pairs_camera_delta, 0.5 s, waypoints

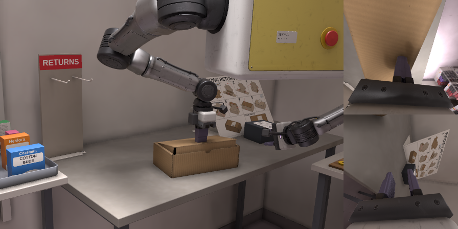R 366 87 1428, -47 14 87, -13 -99 9, 32. L 102 83 1323, -4 97 24, 45 23 -86, 0. Base. Camera 496, 4 -97 -23

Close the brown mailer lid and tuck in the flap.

R: position x=+100 y=-19 z=+109 rotation rx=+10.6 ry=-2.3 rz=+5.4 | L: position x=+1 y=+27 z=+2 rotation rx=-0.4 ry=+0.1 rz=-0.2 | base forward=+0 left=+0 turn_left=+0.0
